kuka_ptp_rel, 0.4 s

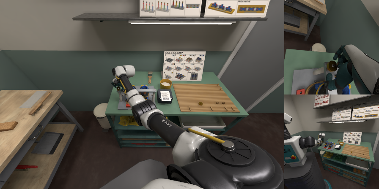R joints 53 1 50 18 -71 -29, 686 -191 150, 0 0 -100, 89 47 0, 27, tips 16 18 107, 16 76 107, 7 44 75, -10 40 66, -21 39 60. Torso joints 455. Base. Head -30 45. Camera 64 -44 710, 61 -35 -71, -50 -87 0

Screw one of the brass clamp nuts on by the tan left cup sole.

GRIP(18.6)
SET_thumb({thumb_x 1.2, thumb_y 4.7, thumb_z 0.1})
SET_index({index_x 0.8, index_y -8.7, index_z 1.1})
